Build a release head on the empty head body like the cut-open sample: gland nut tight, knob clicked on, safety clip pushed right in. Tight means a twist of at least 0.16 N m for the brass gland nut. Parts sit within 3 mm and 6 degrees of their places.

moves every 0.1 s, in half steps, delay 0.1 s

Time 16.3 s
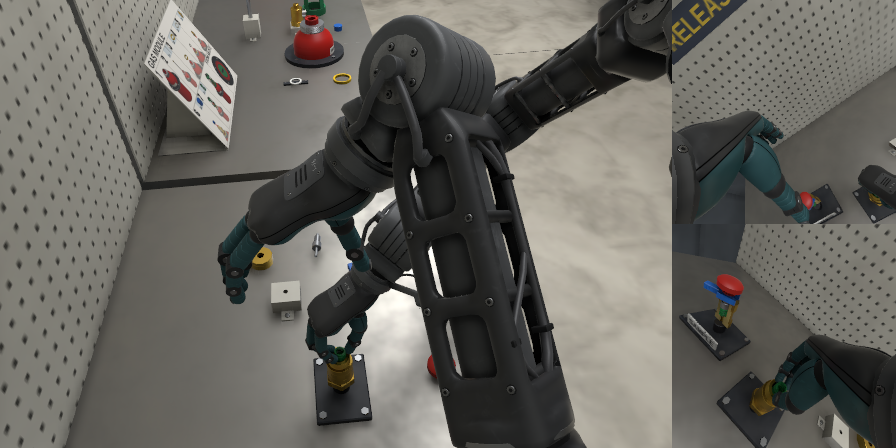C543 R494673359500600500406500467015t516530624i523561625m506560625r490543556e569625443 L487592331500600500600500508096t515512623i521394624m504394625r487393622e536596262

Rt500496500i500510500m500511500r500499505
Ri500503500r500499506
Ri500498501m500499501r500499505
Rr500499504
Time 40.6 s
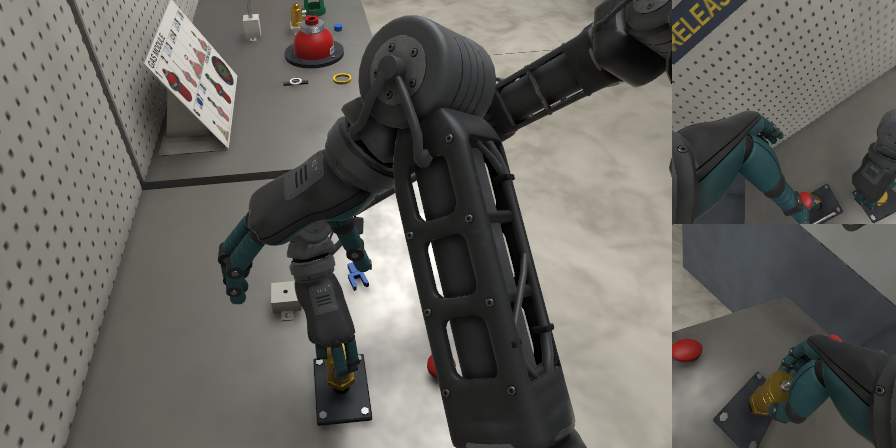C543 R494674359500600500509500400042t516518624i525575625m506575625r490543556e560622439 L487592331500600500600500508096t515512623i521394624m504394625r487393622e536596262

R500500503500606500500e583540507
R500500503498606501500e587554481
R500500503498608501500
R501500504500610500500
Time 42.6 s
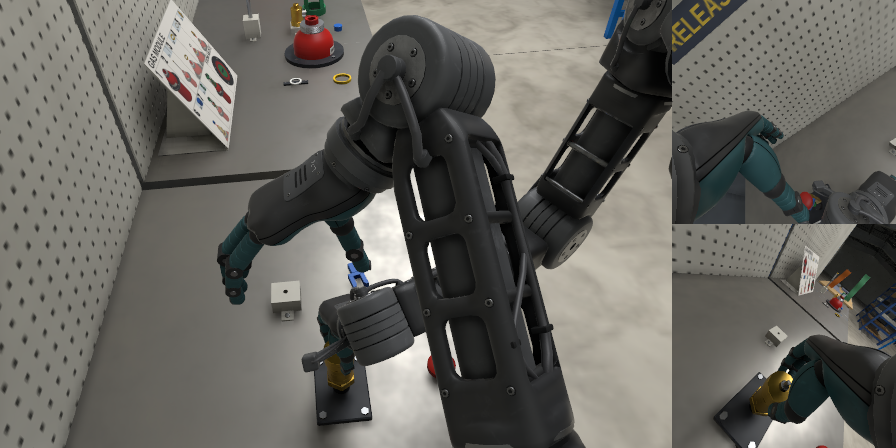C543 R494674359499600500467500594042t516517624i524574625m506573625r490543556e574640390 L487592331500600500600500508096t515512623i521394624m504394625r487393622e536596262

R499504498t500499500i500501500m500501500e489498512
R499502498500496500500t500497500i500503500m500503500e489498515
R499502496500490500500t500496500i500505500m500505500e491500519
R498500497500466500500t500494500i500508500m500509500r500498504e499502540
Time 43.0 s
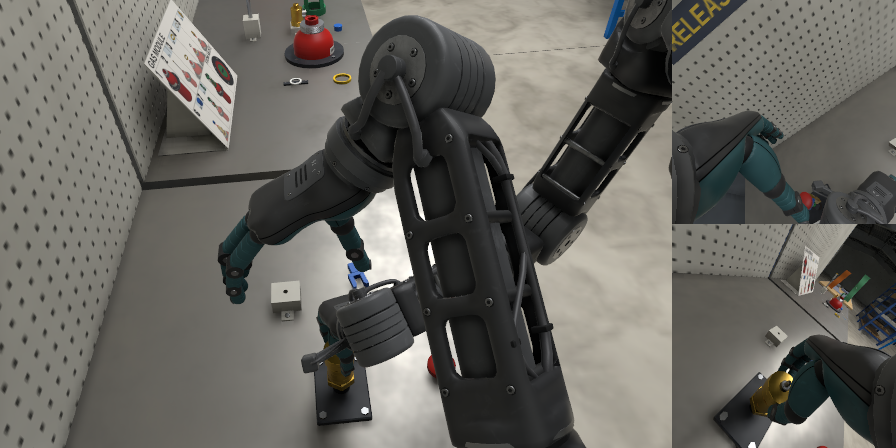C543 R494674359499600500466500594047t516514624i524577625m506576625r490543556e572640393 L487592331500600500600500508096t515512623i521394624m504394625r487393622e536596262

R497500500500438500500t500496500i500505500m500507500r500497506
R500500503500414500500r500497507
R500500500500400500500r500499505
R499498498500394500500t499500500r500500504
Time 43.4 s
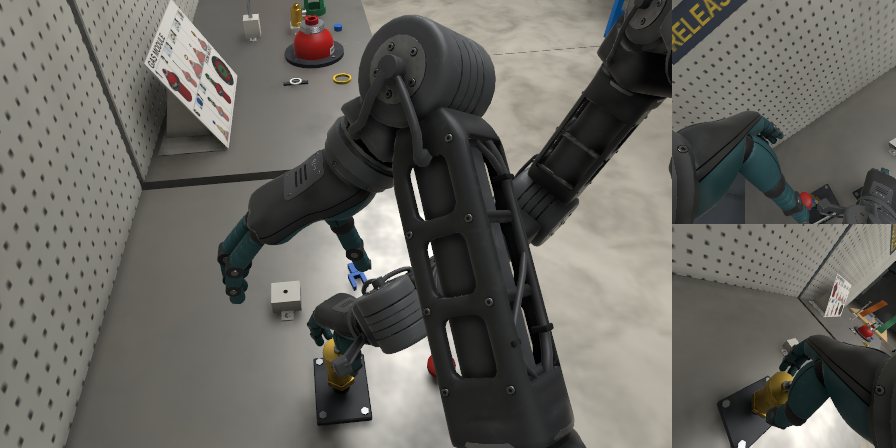C543 R494674358500600500425499566059t516510624i524583625m506584625r490540563e575640411 L487592331500600500600500508096t515512623i521394624m504394625r487393622e536596262

R500498500500392500500
R500498500498390501500
R500498500498392501500t500501500
R499496498498392501500
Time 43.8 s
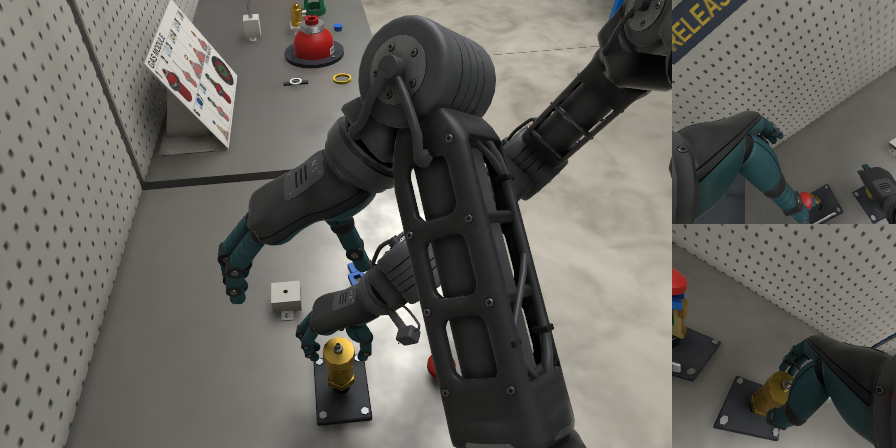C543 R494674358500600501400500493059t515510624i524583625m506584625r490540566e575633434 L487592331500600500600500508096t515512623i521394624m504394625r487393622e536596262

R499496498499392498500
R497496500499398498500
R497496500497406500500
R499498498497410500500
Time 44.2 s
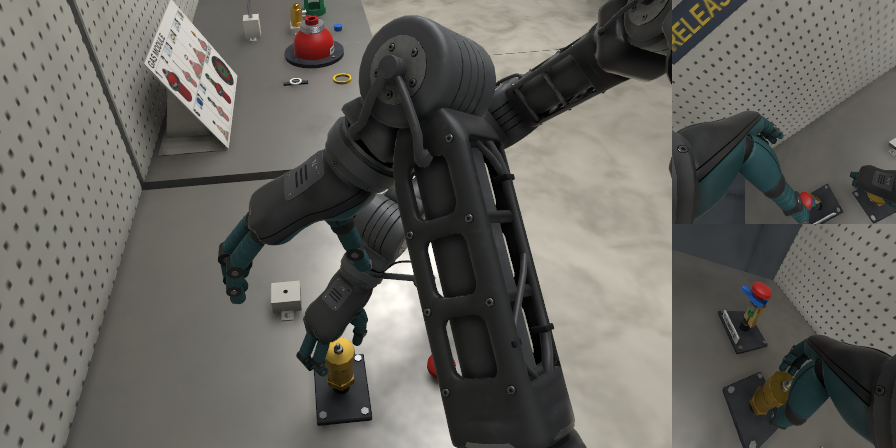C543 R494674358500600502433501426058t515510624i524583625m506584625r490540566e565619447 L487592331500600500600500508096t515512623i521394624m504394625r487393622e536596262

R499498498497410500500e439450506
R499498498497410500500e434452493
R496498501500406500500
R499498498500400500500
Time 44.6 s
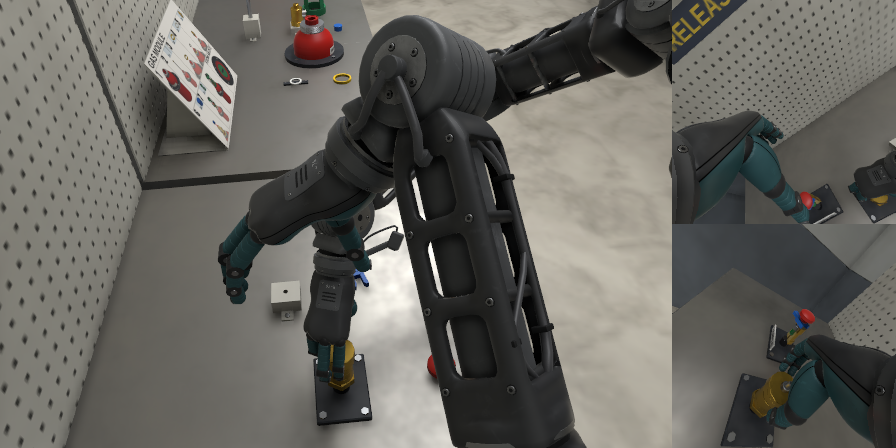C543 R494674359499600501493501400058t515510624i524583625m506584625r490540566e552611446 L487592331500600500600500508096t515512623i521394624m504394625r487393622e536596262

R502498496499396498500
R500498497499394498500
R500500497502392499500
R500500497503392500500
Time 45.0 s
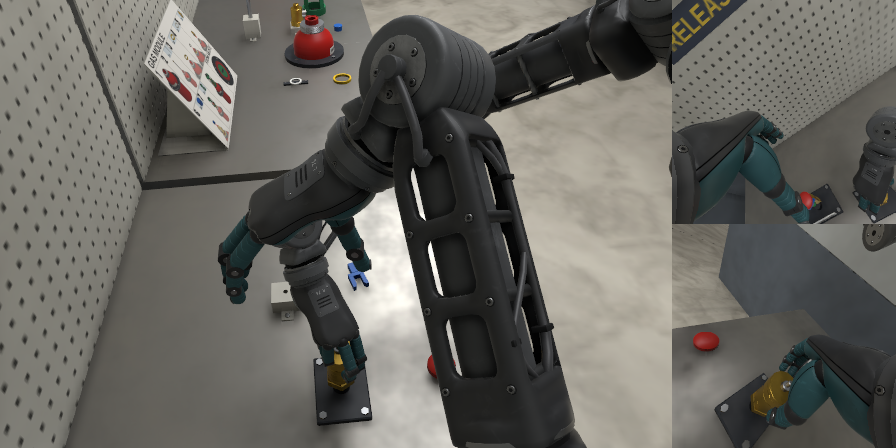C543 R494674359499600499564500423058t515510624i524583625m506584625r490540566e540609430 L487592332500600500600500508096t515512623i521394624m504394625r487393622e536596262

R502498499503392500500
R502498499502394499500t500505500i499495501m500496501e455472422
R500498497502416499500
R499498498503444500500t500505500i500495500m500495500
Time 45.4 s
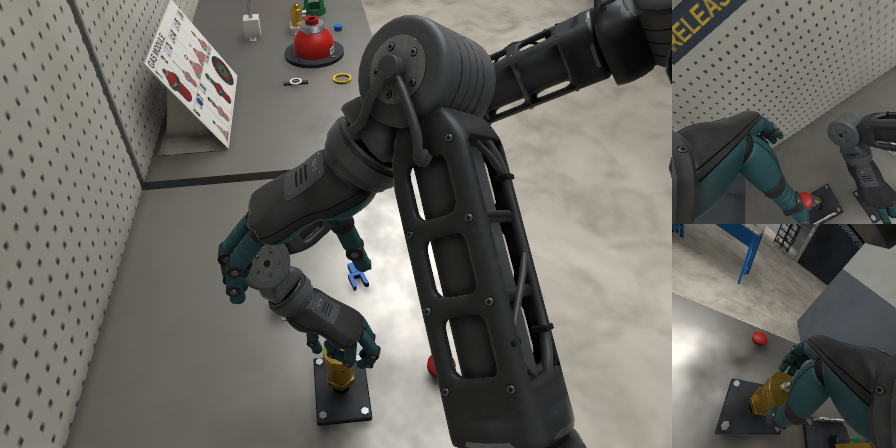C543 R494674359500600499600500490053t515513624i524580625m506582625r490540566e531604415 L487592331500600500600500508096t515512623i521394624m504394625r487393622e536596262

R500500500503472500500t500504500i500495500m500495500
Rt500499500i500495500m500494500
R500500500500498500500i500495500m500495500
Ri500500499m500494500
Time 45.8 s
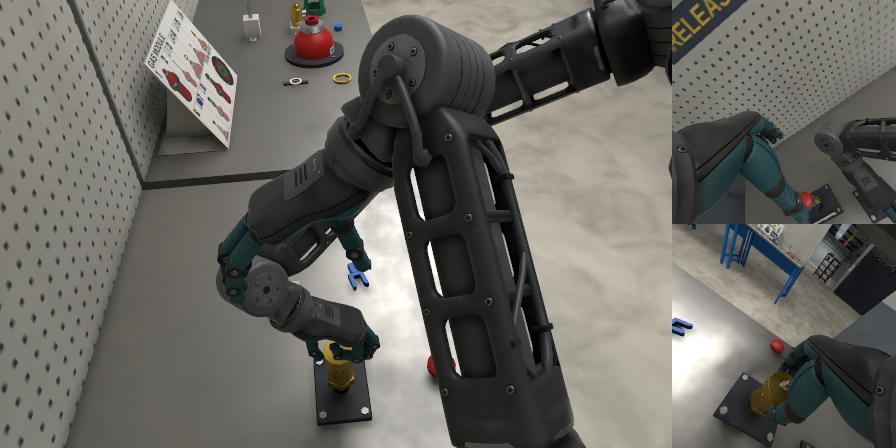C543 R494674359500600500600500508046t515514625i524575626m506575626r490540566e530604413 L487592331500600500600500508096t515512623i521394624m504394625r487393622e536596262

Ri500501500m500494500
R500500500500504500500t500505500i500497500m500498499
R498500501500520500500t500510499i499494499m500496498r500500498
R497500502500544500500t501514498i499492498m500494497r500500497
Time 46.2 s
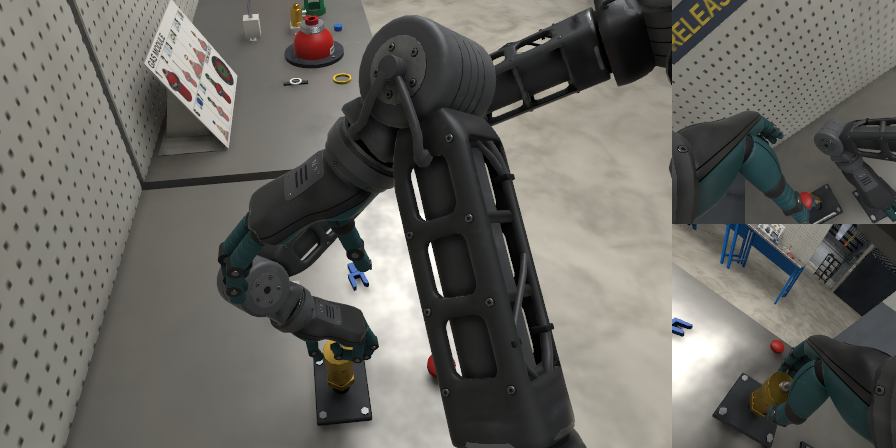C543 R494674359500600500600500506045t515514625i524574626m506573626r490540566e530604414 L487592331500600500600500508096t515512623i521394624m504394625r487393622e536596262

R498500501500572500500i499493499r500500497
R498500501500596500500t502513498i499492499m500492498r500500497e533518567
R498500501499608498500r500500497
R497498502499610498500
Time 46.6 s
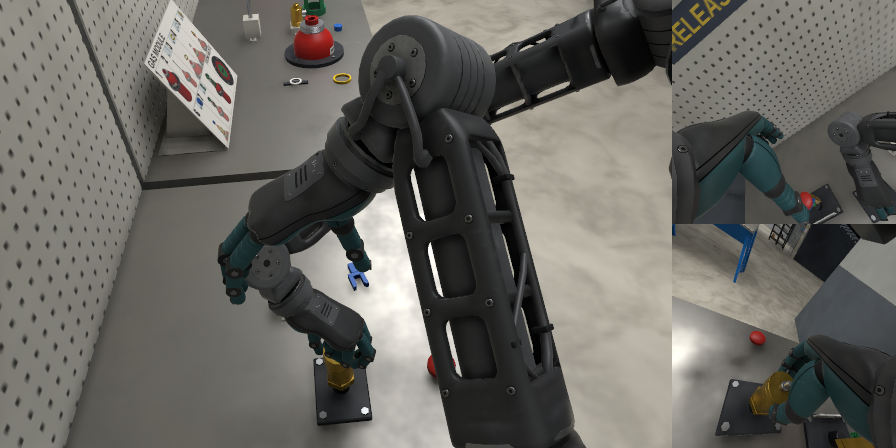C543 R494674359499600501587501451043t514516624i524574625m506573625r490540562e537608426 L487592331500600500600500508096t515512623i521394624m504394625r487393622e536596262

R497498502499610498500r500501497
R497500502498610501500e563510586
R498498501498606501500
R500498503498600501500t502513499r500501498
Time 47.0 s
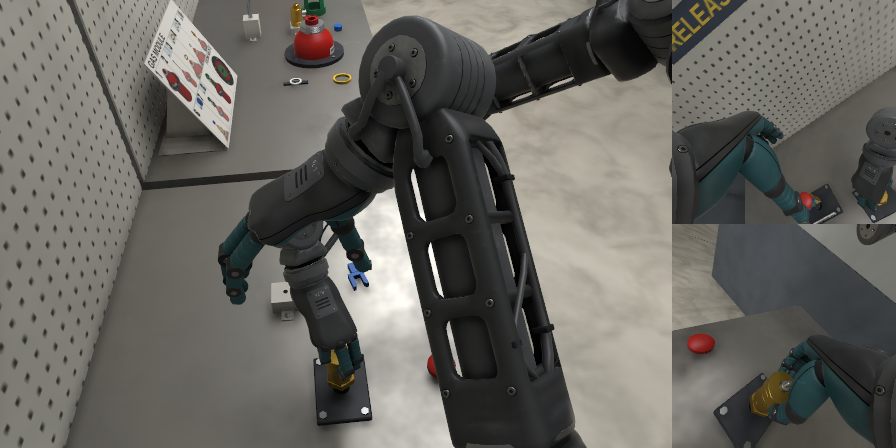C543 R494674358500600501525501403043t515516624i524574625m507573625r490541558e549611443 L487592331500600500600500508096t515512623i521394624m504394625r487393622e536596262

R500498503497594500500e555510544
R500498503497590500500
R500500500498586501500
R500500500500586500500
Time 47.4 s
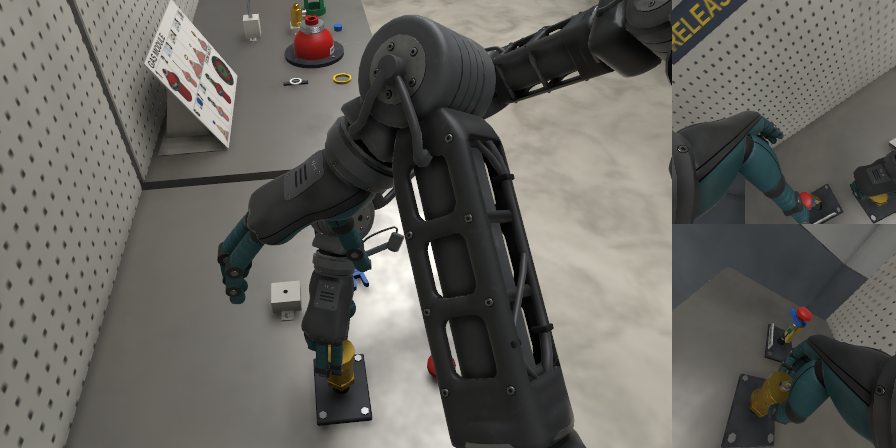C543 R494674359500600500458501409043t515516625i524574625m507573625r490542557e559613450 L487592331500600500600500508096t515512623i521394624m504394625r487393622e536596262

R500500500498588501500
R502500499498594501500
R502500499500602500500
R502502499500608500500
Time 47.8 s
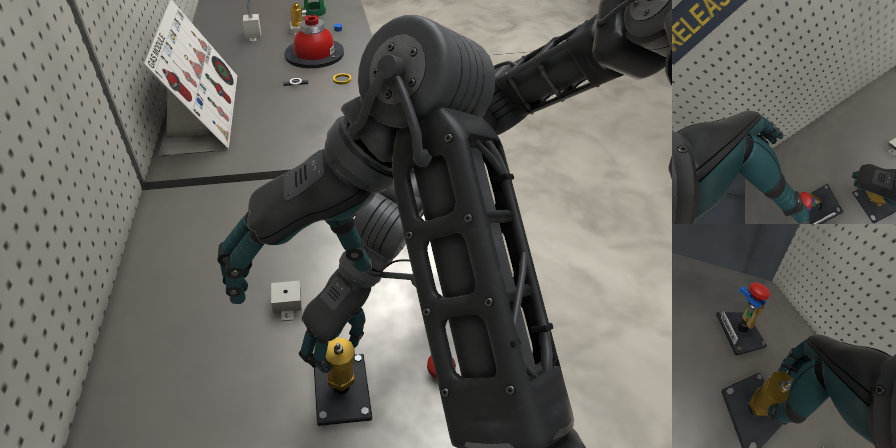C543 R494674359501600500411500455043t515516625i524574625m506573625r490542557e568624443 L487592332500600500600500508096t515512623i521394624m504394625r487393622e536596262

R502502499501610502500
R502502499501612502500
R500502497500612500500
R500502497502602499500
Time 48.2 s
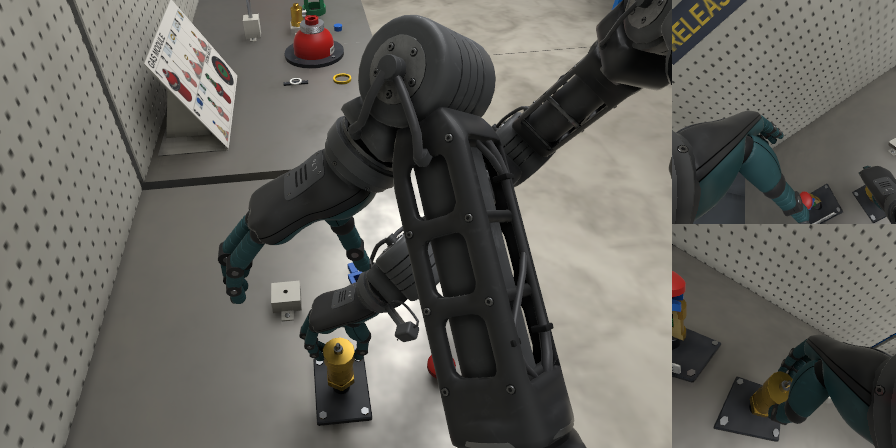C543 R494674359500600499406500533043t514515625i523573625m506573625r490542557e572637421 L487592331500600500600500508096t515512623i521394624m504394625r487393622e536596262

R500502497503586500500t504514498m499494499r500501499
R502502496503562500500
R502502496502538499500e490500458
R499502496500520500500t502507499i500496499m500497499
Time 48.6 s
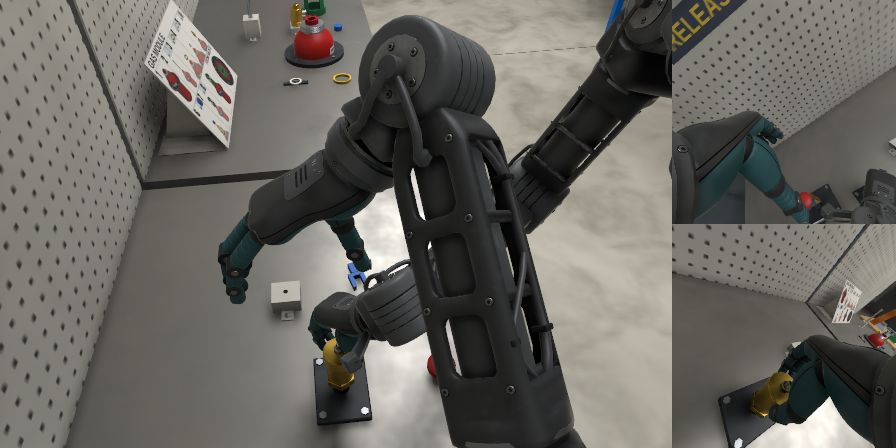C543 R494674359500600500437500578043t514515625i523573625m505573626r490543556e571639405 L487592331500600500600500508096t515512623i521394624m504394625r487393622e536596262

R499502496500510500500t499500500i500499500m501500500r500499501
R499502496500502500500t500498500i500502500m501502500
R499502496500496500500t500496500i500504500m500504500
R500502497500476500500t501492500i500510500m500510500r500499502
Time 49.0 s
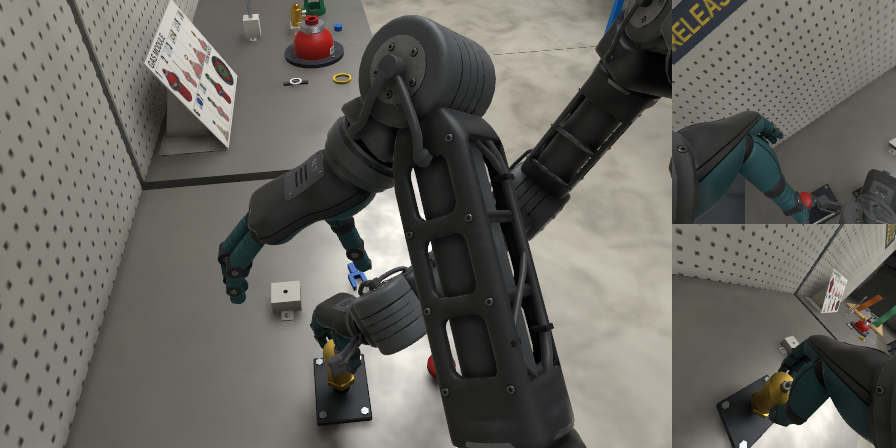C543 R493674358500600500442500581047t513513624i523575625m506575626r490542556e570639404 L487592331500600500600500508096t515512623i521394624m504394625r487393622e536596262

R500500500500448500500t501495500m500510499r500499505
R500498503501422502500t501499500i500505500m500506500r500498506e507488590
R500498503501402502500t501502500m500501500r500499506
R498498501500394500500r500499504
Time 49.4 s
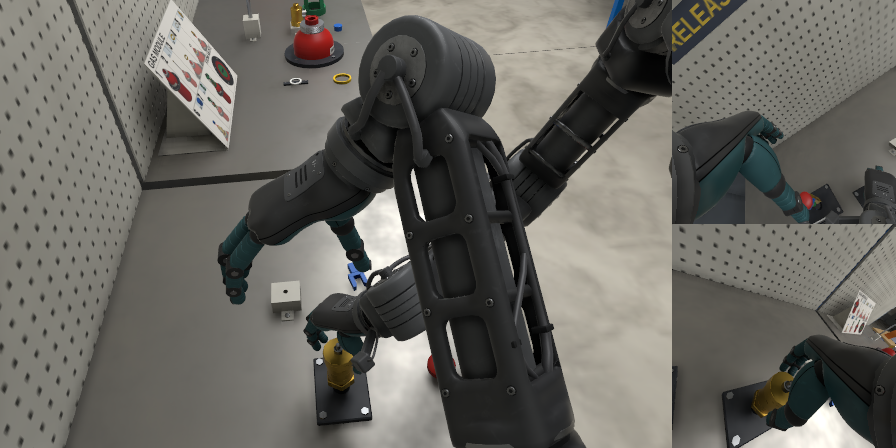C543 R493674358499600500413499549061t514508624i523584625m506585625r490540562e572637421 L487592331500600500600500508096t515512623i521394624m504394625r487393622e536596262

R500498500500392500500r500500503e493452612
R499496498500392500500t500501500
R500496500498390501500
R499496498497394500500
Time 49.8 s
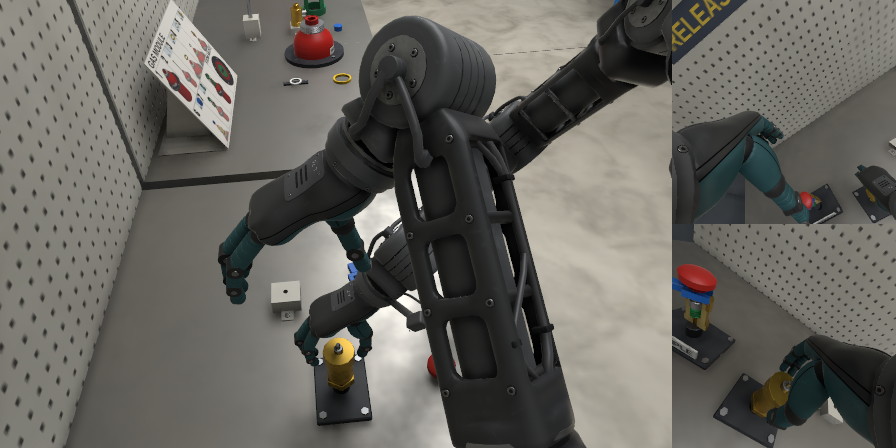C543 R494675358500600501404500472059t515510624i523584625m506584625r490540566e569625442 L487592331500600500600500508096t515512623i521394624m504394625r487393622e536596262

R500498500497404500500
R497498500498410501500
R499498498498412501500e442434521
R497498500499414498500e430430508
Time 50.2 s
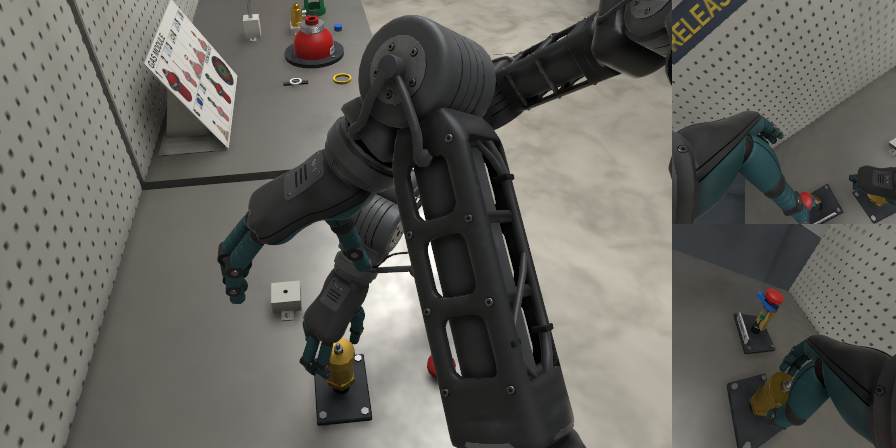C543 R494675358499600501446500416059t515510624i523584625m506584625r490540566e558612450 L487592331500600500600500508096t515512623i521394624m504394625r487393622e536596262

R495498503500416500500e434446490
R498498501500414500500
R500498497499410498500
R500500497499402498500
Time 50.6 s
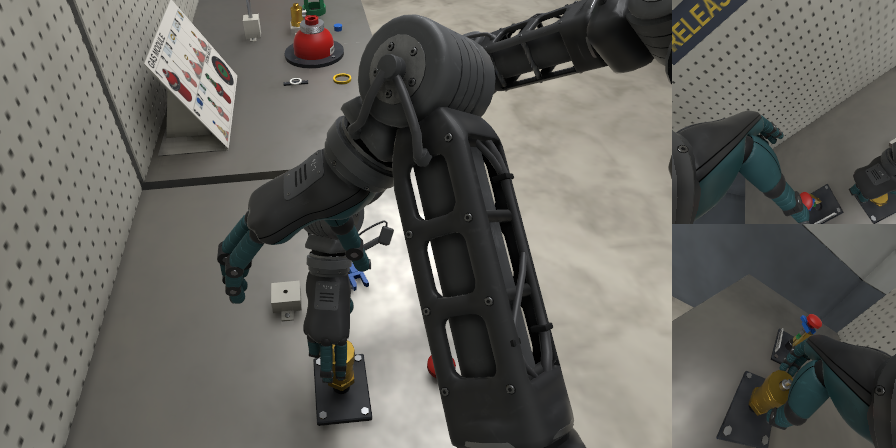C543 R494675359499600501506501400059t515510624i523584625m506584625r490540566e547605445 L487592331500600500600500508096t515512623i521394624m504394625r487393622e536596262

R499500498500394500500
R502500499503390500500e437488414
R502498499503392500500
R500498500503392500500e445474411
